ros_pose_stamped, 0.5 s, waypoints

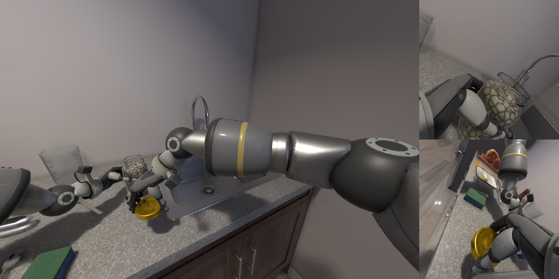R 501 262 101, 0 0 -100, -31 95 0, 68, tips 12 -3 105, 17 77 106, 4 77 106, -11 74 102, -23 75 91. L 628 436 93, 74 -63 -25, -64 -77 3, 77, tips 9 8 103, 16 -83 106, 2 -81 105, -11 -80 102, -23 -80 90. Camera 281 28 393, 90 28 -34, 30 -95 0
right_pose: {position: {x: 0.5011, y: 0.2618, z: 0.1007}, orientation: {x: 0.155, y: -0.988, z: 0.002, w: 0.000}}
right_gripper: {position: 0.0678}
right_thumb: {thumb_x: 0.0123, thumb_y: -0.0035, thumb_z: 0.1053}
right_index: {index_x: 0.0169, index_y: 0.0765, index_z: 0.1058}
right_middle: {middle_x: 0.0036, middle_y: 0.0774, middle_z: 0.1056}
right_ring: {ring_x: -0.0105, ring_y: 0.0737, ring_z: 0.1023}
right_little: {little_x: -0.0230, little_y: 0.0747, little_z: 0.0915}
left_pose: {position: {x: 0.6285, y: 0.4355, z: 0.0933}, orientation: {x: 0.747, y: -0.261, z: 0.570, w: 0.220}}
left_gripper: {position: 0.0772}
left_thumb: {thumb_x: 0.0092, thumb_y: 0.0075, thumb_z: 0.1033}
left_index: {index_x: 0.0159, index_y: -0.0833, index_z: 0.1060}
left_middle: {middle_x: 0.0024, middle_y: -0.0812, middle_z: 0.1055}
left_ring: {ring_x: -0.0115, ring_y: -0.0800, ring_z: 0.1021}
left_little: {little_x: -0.0232, little_y: -0.0800, little_z: 0.0898}

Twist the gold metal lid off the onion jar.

right_pose: {position: {x: 0.4987, y: 0.2647, z: 0.0243}, orientation: {x: 0.131, y: -0.991, z: 0.002, w: -0.001}}
right_gripper: {position: 0.0530}
right_thumb: {thumb_x: 0.0120, thumb_y: 0.0062, thumb_z: 0.1072}
right_index: {index_x: 0.0161, index_y: 0.0709, index_z: 0.1062}
right_middle: {middle_x: 0.0043, middle_y: 0.0721, middle_z: 0.1047}
right_ring: {ring_x: -0.0103, ring_y: 0.0725, ring_z: 0.1023}
left_pose: {position: {x: 0.6934, y: 0.4996, z: 0.0965}, orientation: {x: 0.775, y: -0.161, z: 0.595, w: 0.143}}
left_gripper: {position: 0.0622}
left_thumb: {thumb_x: 0.0161, thumb_y: -0.0296, thumb_z: 0.1032}
left_index: {index_x: 0.0161, index_y: -0.0653, index_z: 0.1080}
left_middle: {middle_x: 0.0037, middle_y: -0.0679, middle_z: 0.1044}
left_ring: {ring_x: -0.0110, ring_y: -0.0736, ring_z: 0.1033}
left_little: {little_x: -0.0233, little_y: -0.0800, little_z: 0.0899}
